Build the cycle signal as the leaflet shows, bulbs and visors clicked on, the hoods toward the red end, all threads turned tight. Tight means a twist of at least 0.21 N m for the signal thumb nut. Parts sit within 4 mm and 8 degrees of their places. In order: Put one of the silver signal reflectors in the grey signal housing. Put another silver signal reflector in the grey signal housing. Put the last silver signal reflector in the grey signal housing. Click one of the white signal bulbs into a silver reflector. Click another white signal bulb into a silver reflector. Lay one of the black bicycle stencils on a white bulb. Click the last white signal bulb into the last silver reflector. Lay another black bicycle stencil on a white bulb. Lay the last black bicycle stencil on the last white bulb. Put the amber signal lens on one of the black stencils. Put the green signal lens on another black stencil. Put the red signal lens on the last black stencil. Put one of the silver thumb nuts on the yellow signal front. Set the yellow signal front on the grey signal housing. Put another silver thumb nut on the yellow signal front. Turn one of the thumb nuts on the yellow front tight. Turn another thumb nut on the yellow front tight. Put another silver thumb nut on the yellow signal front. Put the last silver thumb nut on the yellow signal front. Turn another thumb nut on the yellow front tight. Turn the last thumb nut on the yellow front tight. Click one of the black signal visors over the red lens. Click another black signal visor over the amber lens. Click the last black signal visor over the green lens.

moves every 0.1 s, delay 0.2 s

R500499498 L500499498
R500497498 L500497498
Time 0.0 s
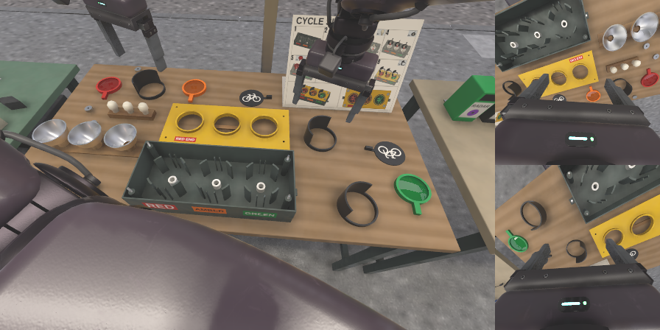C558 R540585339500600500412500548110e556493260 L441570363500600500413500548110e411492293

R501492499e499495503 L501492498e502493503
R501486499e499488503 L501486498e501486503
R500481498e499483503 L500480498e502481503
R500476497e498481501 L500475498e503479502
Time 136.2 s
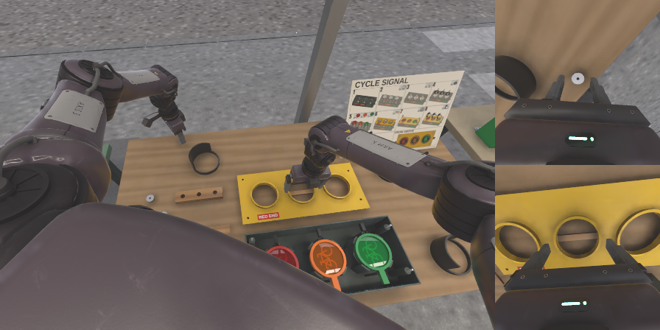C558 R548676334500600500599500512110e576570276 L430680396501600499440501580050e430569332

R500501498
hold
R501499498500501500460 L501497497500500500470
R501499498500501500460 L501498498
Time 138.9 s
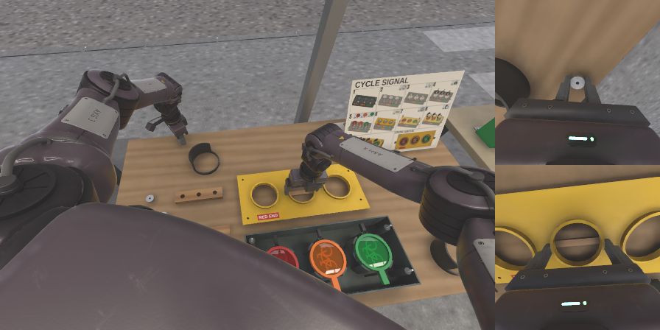C558 R548677334501600500599499511101e576570275 L430684396500600500440500580026e431571332

R501453484e524472495
R503455474e528473491
R505462464e532479484
R506471456e531484482 L501498497
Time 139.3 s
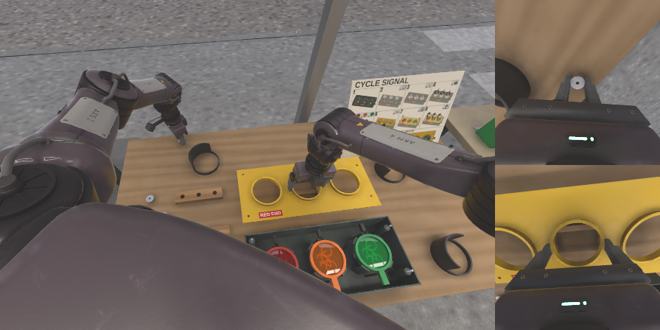C558 R549659327501600501599499511101e588559272 L429684396500600500440500580026e431571332

R506477453
R506483450
R506488452e521486481
R505501460e513490487
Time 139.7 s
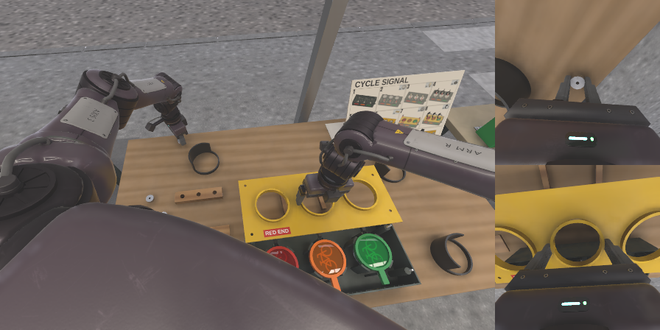C558 R551649308501600501599499511101e602553262 L429683396500600500440500580026e431571332

R503512471e507501492
R502510485
R501502495
hold
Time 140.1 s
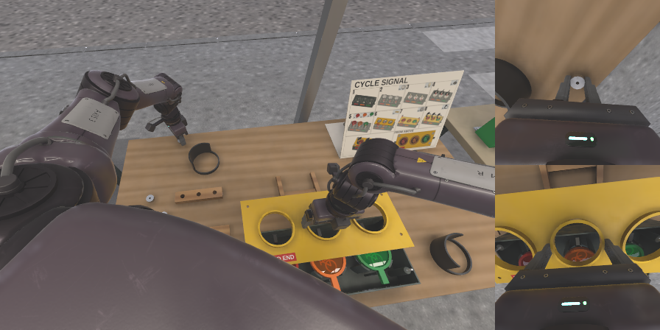C558 R552652295501600500599499511101e606551257 L429684396500600500440500580026e431572332

hold
hold
hold
hold
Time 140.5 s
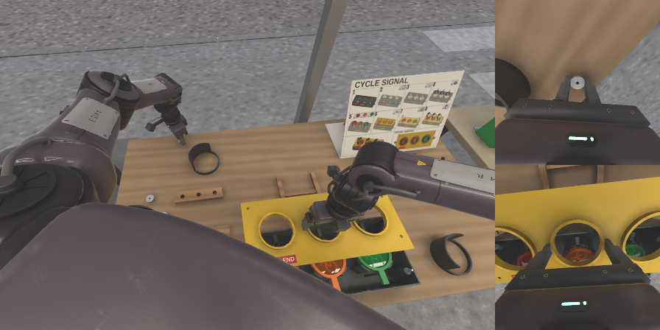C558 R552652295501600500599499511101e607551257 L429684396500600500440500580026e431571332

hold
R500499500
hold
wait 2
R503496482
